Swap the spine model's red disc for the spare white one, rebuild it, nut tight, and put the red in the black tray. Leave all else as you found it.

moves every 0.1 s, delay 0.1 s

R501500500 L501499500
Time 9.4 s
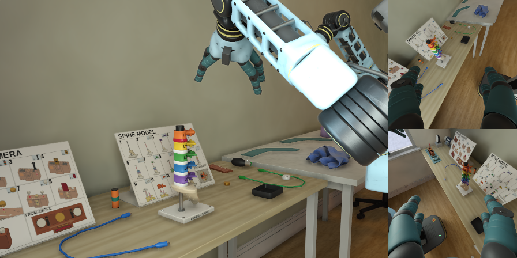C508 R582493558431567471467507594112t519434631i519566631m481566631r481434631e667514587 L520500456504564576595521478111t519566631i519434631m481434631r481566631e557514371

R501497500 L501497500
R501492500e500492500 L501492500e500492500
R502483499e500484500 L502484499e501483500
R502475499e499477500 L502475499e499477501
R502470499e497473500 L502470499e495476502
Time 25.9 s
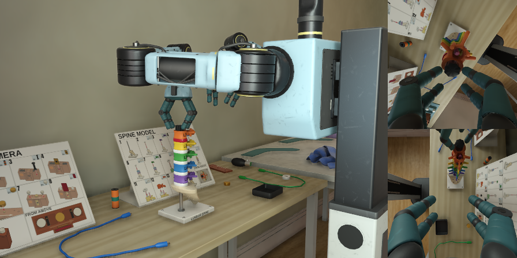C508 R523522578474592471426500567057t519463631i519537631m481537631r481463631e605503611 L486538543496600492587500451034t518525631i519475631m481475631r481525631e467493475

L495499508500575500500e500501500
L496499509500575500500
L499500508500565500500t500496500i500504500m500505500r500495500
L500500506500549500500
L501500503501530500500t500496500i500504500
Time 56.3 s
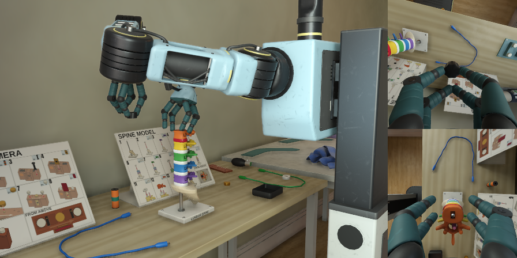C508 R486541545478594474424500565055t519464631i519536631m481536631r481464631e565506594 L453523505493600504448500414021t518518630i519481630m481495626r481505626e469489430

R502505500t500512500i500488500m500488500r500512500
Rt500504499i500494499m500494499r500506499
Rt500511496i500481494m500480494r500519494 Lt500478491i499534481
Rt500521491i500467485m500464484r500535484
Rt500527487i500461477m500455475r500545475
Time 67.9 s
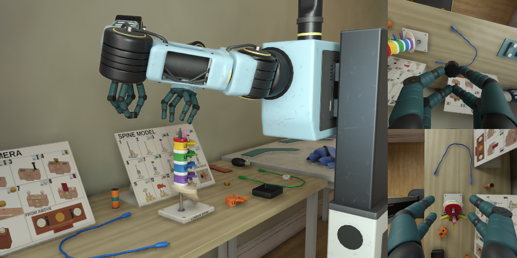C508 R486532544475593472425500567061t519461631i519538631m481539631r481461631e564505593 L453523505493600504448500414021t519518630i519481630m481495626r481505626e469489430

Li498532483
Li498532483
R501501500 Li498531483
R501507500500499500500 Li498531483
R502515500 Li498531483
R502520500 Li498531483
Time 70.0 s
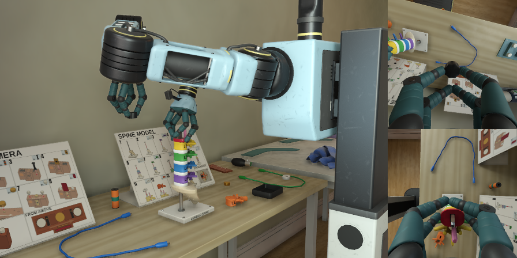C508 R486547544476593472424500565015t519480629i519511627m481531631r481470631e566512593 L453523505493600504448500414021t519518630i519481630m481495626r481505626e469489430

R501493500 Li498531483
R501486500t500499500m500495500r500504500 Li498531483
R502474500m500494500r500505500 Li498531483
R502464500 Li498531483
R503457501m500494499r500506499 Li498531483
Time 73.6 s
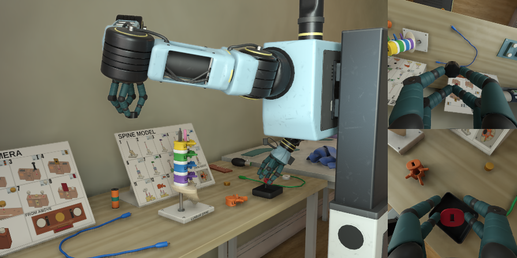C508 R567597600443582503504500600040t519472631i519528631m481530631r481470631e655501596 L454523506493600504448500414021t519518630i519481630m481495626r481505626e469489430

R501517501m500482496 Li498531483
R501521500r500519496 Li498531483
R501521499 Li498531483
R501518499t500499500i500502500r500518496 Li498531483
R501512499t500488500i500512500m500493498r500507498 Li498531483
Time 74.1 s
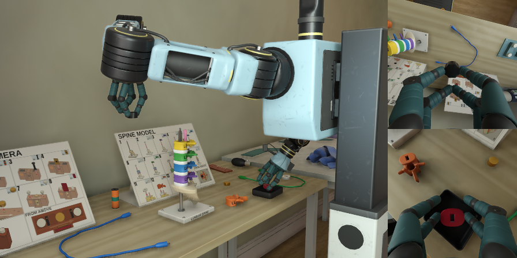C508 R567604600443582502504500600040t519472631i519528631m481530631r481470631e653505597 L454523506493600504448500414021t519518630i519481630m481495626r481505626e469489430

R501507499m500495498r500505498 Li498531483
Rm500496499r500504498 Li498531483
Rm500498499r500503499 Li498531483
Rm500499499r500501499 Li498531483
Rm500501500r500499500 Li498531483
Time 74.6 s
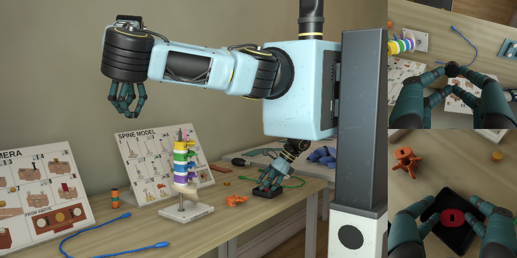C508 R567607600443582503504500600062t519460631i519539631m481531631r481469631e652507598 L454523506493600504448500414021t519518630i519481630m481495626r481505626e469489430

Rm500502500r500498500 Li498531483
Rm500503500r500497500 Li498531483
Rm500505500r500495500 Li498531483
Rm500506501r500494501 Li498531483
Rr500495501 Li498531483
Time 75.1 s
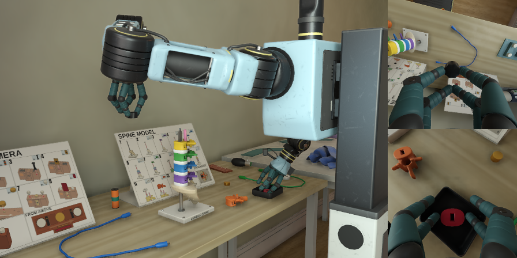C508 R567607600443582503504500600063t519460631i519540631m481535630r481465630e652507598 L454523506493600504448500414021t519518630i519481630m481495626r481505626e469489430

Li498531483
R500493499r500498500 Li498531483
R500482499t500501500i500499500m500499500r500500499 Li498531483
R502469503500501499500t500503500i500495500m500495500r500505500 Li498531483
R505459507499502498500t500508499i500487499m500487498r500514499 Li498531483
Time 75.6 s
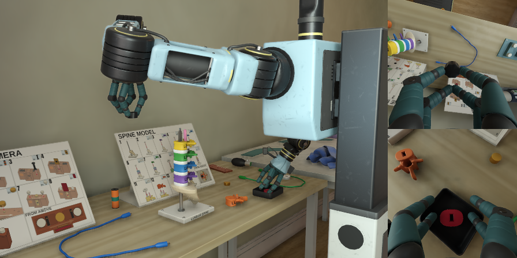C508 R567604601443582503505500600062t519461631i519539631m481538631r481462631e654504597 L454523506493600504448500414021t519518630i519481630m481495626r481505626e469489430

R512464522498504494500t500501500i500499500m500501500r500499500 Li498531483
R522477541497507488500t500498500i500503500m500504500r500496500 Li498531483
R529491557496510483500 Li498531483
R533499565495512481500 Li498531483
R535503568495513480500 Li498531483
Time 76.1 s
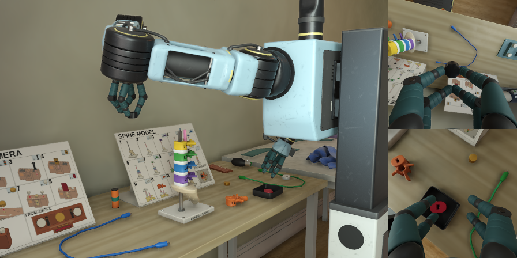C508 R575593616457590505514502599058t519462631i519537631m481537631r481463631e656497595 L454523505493600504448500414021t519518630i519481630m481495626r481505626e469489430

R536504569495513479500i500501500 Li498531483
R535505568496513479500 Li498531483
R534507566496513480500 Li498531483
R530512558497512482500e472528516 Li498531483
R525519548497510485500e468528515 Li498531483
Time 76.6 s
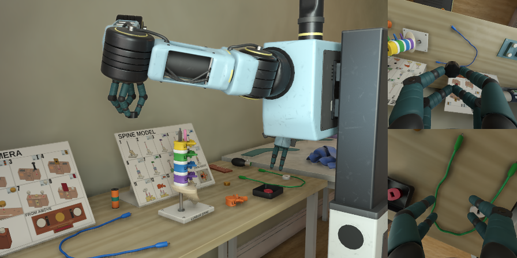C508 R591596645485599502533503594059t519462631i519538631m481537631r481463631e649506600 L454523506493600504448500414021t519518630i519481630m481495626r481505626e469489430

R517524534499507489500 Li498531483
R510527517 Li498531483
R505523506 Li498531483
Li498531483
R501505499501500499500 Li498531483
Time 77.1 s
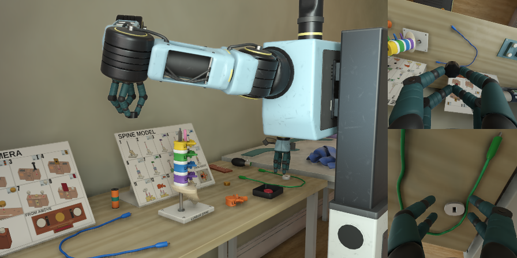C508 R597605657497600500540501592059t519462631i519538631m481537631r481463631e640514603 L454523506493600504448500414021t519518630i519481630m481495626r481505626e469489430

Li498531483
Li498531483
Li498531483
R500501499 Li498531483
R501504499 Li498531483
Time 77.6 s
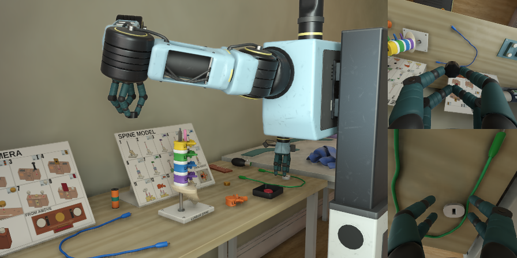C508 R596606656497600501540500592059t519462631i519538631m481537631r481463631e640514603 L454523506493600504448500414021t519518630i519481630m481495626r481505626e469489430

R501508499 Li498531483
R500508498 Li498531483
R499506496 Li498531483
R498503494 Li498531483
R497501492 Li498531483
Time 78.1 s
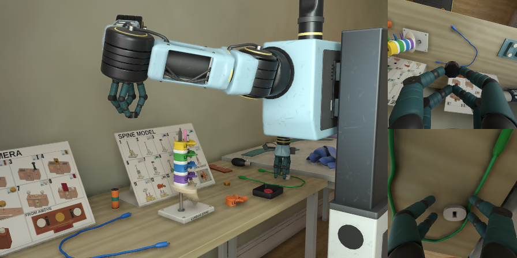C508 R596609656497600501540500592059t519462631i519538631m481537631r481463631e639516603 L454523506493600504448500414021t519518630i519481630m481495626r481505626e469489430

R497500491 Li498531483
R496500490500499500500 Li498531483
R496499490 Li498531483
R497499490 Li498531483
Li498531483
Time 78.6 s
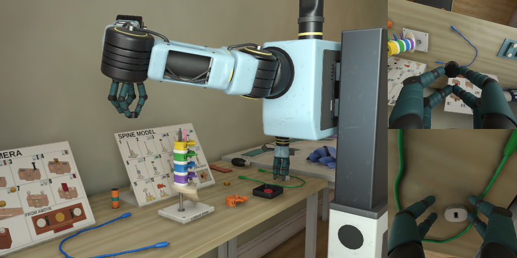C508 R595610652498600501539500592059t519462631i519538631m481538631r481463631e640515603 L454523506493600504448500414021t519518630i519481630m481495626r481505626e469489430

Li498531483
Li498531483
Li498531483
Li498531483
Li498531483
R500500500 Li498531483
R501501501 Li498531483
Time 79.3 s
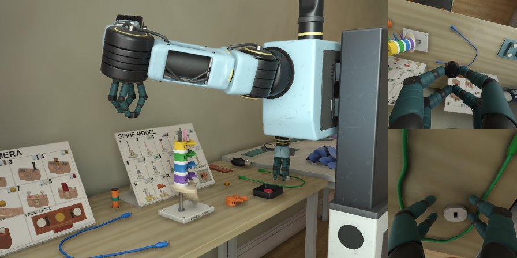C508 R594610651498600501539500592059t519462631i519538631m481538631r481463631e641515603 L454523506493600504448500414021t519518630i519481630m481495626r481505626e469489430

R502501503 Li498531483
R503502503 Li498531483
R502502502 Li498531483
R501503501 Li498531483
R501503500 Li498531483
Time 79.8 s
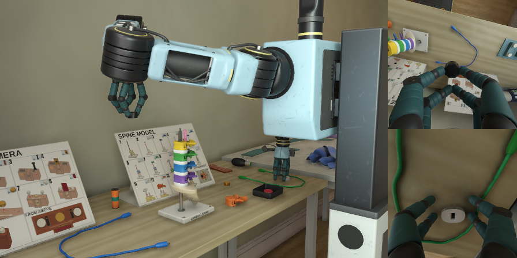C508 R595611653498600501539500592059t519462631i519538631m481538631r481463631e640516603 L454523506493600504448500414021t519518630i519481630m481495626r481505626e469489430

R500504499 Li498531483
R500504499 Li498531483
R500499499 Li498531483
Li498531483
Rr500499500 Li498531483
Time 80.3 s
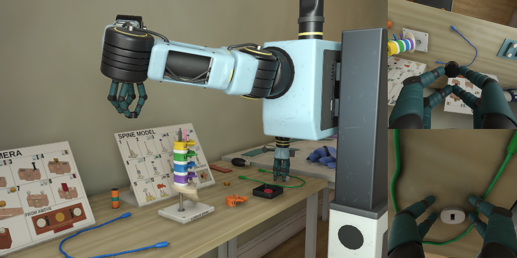C508 R595611653498600501539500592059t519462631i519538631m481538631r481463631e640516603 L454523506493600504448500414021t519518630i519481630m481495626r481505626e469489430

Li498531483
Li498531483
Li498531483
Rt500505500i500495500m500495500r500505500 Li498531483
Li498531483
Rt500505500i500495500m500495500r500505500 Li498531483
Rt500505500i500495500m500495500r500505500 Li498531483
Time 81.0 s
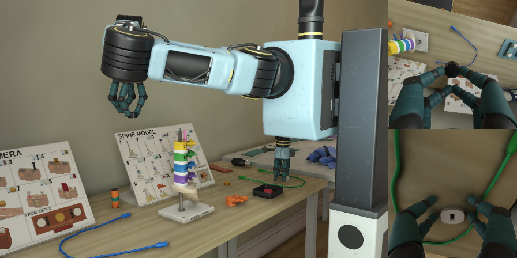C508 R595611653498600501539500592051t519466631i519534631m481535631r481466631e640516603 L454523506493600504448500414021t519518630i519481630m481495626r481505626e469489430

Rt500505500i500495500m500495500r500505500 Li498531483
Rt500502500 Li498531483
Rt500511497i500483496m500482496r500517496 Li498531483
Rt500519494i500471490m500469490r500530490 Li498531483
R500497499t500498500i500503500m500497500r500502500 Li498531483
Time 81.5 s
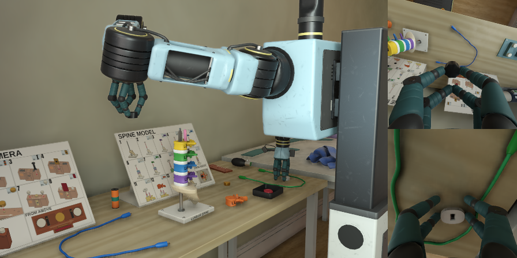C508 R595611653498600501539500592029t519476630i519522630m481530631r481470631e640516603 L454523506493600504448500414021t519518630i519481630m481495626r481505626e469489430

R501491499 Li498531483
R501482499t500489503 Li498531483
R501471499m500496500r500503500 Li498531483
R496461495500498500500i500503501m500495500r500504500 Li498531483
R489455487500496500500r500505500 Li498531483
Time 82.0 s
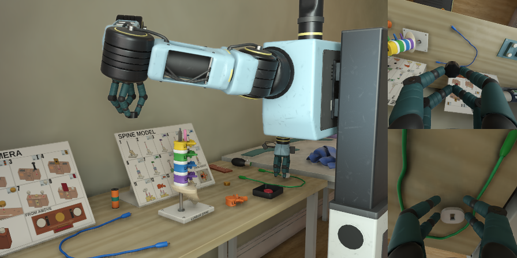C508 R595606653497600501539500592040t519472631i519528630m481531631r481469631e642513603 L454523506493600504448500414021t519518630i519481630m481495626r481505626e469489430

R477454477500492500500m500495499 Li498531483
R466457465500488500500m500494499r500506499 Li498531483
R458460457499486500500 Li498531483
R454462453499484500500m500493499r500507499 Li498531483
R452463451499484500500 Li498531483
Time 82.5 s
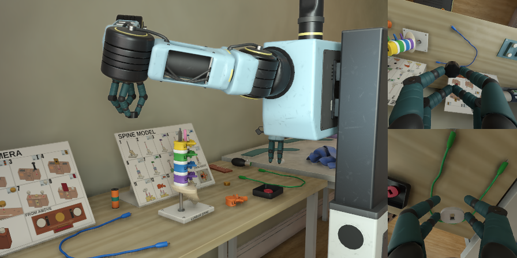C508 R583586640497600501525500597041t519471631i519529631m481531632r481469632e646506602 L454523506493600504448500414021t519518630i519481630m481495626r481505626e469489430

R452463451500483500500r500508499 Li498531483
R452463451499484500500m500492498 Li498531483
R452463451499484500500 Li498531483
R451464450499484500500r500509498 Li498531483
R452463451499483500500m500491498e460511513 Li498531483
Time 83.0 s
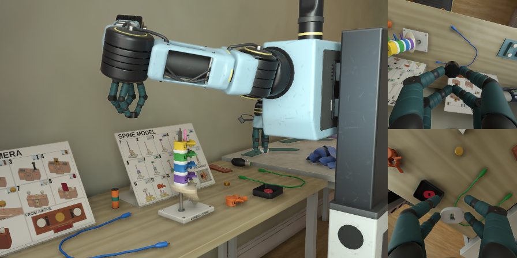C508 R562570620497600500501500600041t519471631i519529631m481530631r481469632e637510606 L454523506493600504448500414021t519518630i519481630m481495626r481505626e469489430

R452463451500483500500e453508513 Li498531483
R453463451500483500500r500510498 Li498531483
R453463451500484500500m500490498 Li498531483
R453463452499484500500 Li498531483
R453463451499484501500m500489498r500511498e436492501 Li498531483
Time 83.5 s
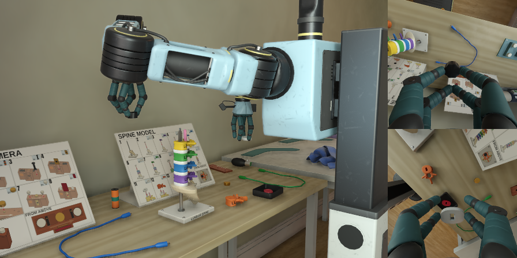C508 R541554599498600500476499597041t519471631i519529631m481530631r481470631e614512610 L454523506493600504448500414021t519518630i519481630m481495626r481505626e469489430

R453463451499484501500e436475498 Li498531483
R453464451500484501500e438465494 Li498531483
R453464452500484500500m500488498r500512497e438460488 Li498531483
R453466451500484500500e441460482 Li498531483e500500500
R452470450500483501500e441465474 Li498531483
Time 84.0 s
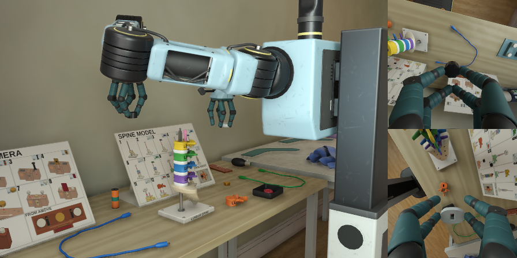C508 R519538578498600499453500589041t519471631i519529631m481530631r481470631e586499607 L454523505493600504448500414021t519518630i519481630m481495626r481505626e469489430

R450476449499483501500m500487498r500513497 Li498531483
R449484448499483501500 Li498531483
R449492448499484501500m500486497 Li498531483
R450499449500485502500 Li498531483
R456503455500487502500m500485497r500513497 Li498531483
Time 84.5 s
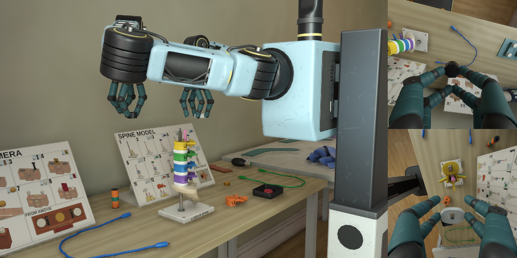C508 R497530556500600499433501574041t519471631i519529631m481531631r481470631e561491590 L453523505493600504448500414021t519518630i519481630m481495626r481505626e469489430

R467504465500489502500r500514497 Li498531483
R479504478499493502500 Li498531483
R490502490m500484497 Li498531483
Li498531483
R500500500r500515497 Li498531483
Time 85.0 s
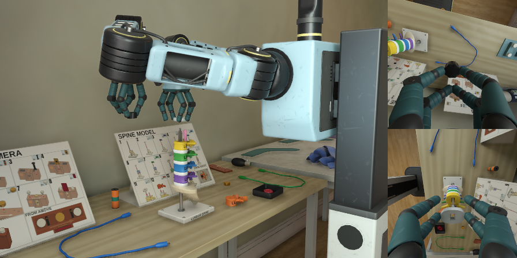C508 R485532544499600498424500565041t519471631i519529631m481530631r481470631e553491579 L453523505493600504448500414021t519518630i519481630m481495626r481505626e469489430

Rm500484496 Li498531483
Rm500483496 Li498531483
Rr500516497 Li498531483
Rm500483496 Li498531483
Li498531483
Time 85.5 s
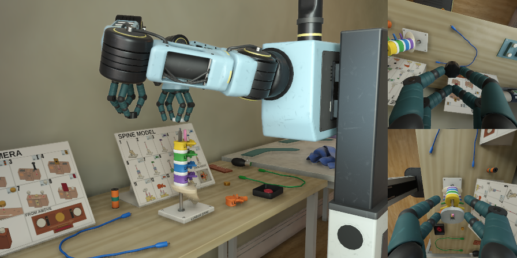C508 R485532544498600498424500565041t519471631i519529631m481530631r481470631e553491579 L453523505493600504448500414021t519518630i519481630m481495626r481505626e469489430

R502502500m500482496r500517497 Li498531483
R502507501 Li498531483
R503512501r500517496 Li498531483
R503513501m500482495r500518496 Li498531483
R502512501 Li498531483
R502510501m500481495 Li498531483
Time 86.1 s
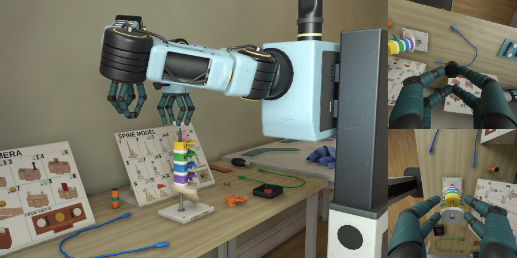C508 R485536544498600498424500565041t519471631i519529631m481530631r481470632e554493580 L453523505493600504448500414021t519518630i519481630m481495626r481505626e469489430

R502510500r500519495 Li498531483
R502510500 Li498531483
R502512500 Li498531483
R501514500r500520495 Li498531483
R502515500m500481495 Li498531483
